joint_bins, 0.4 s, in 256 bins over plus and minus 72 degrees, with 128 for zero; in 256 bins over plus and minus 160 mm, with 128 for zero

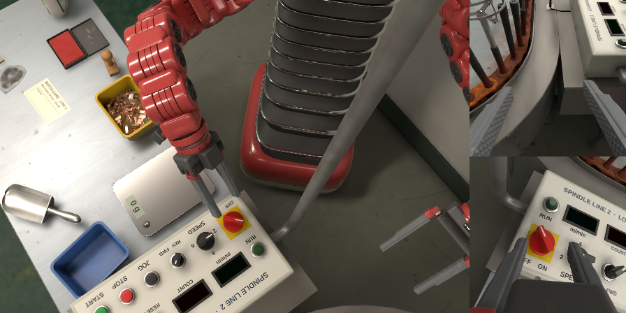R joints 14 11 23 28 84 -33 -46, 618 -191 313, 47 46 -75, 85 -48 23, 46. L joints 16 11 10 25 67 -31 149, 684 141 327, 57 -61 -56, -68 -73 10, 80. Torso joints 813. Camera 830 -138 1169, -33 -5 -94, -17 99 0

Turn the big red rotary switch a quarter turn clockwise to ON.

119 127 128 126 121 131 123 147 128 128 128 128 128 128 128 255 128
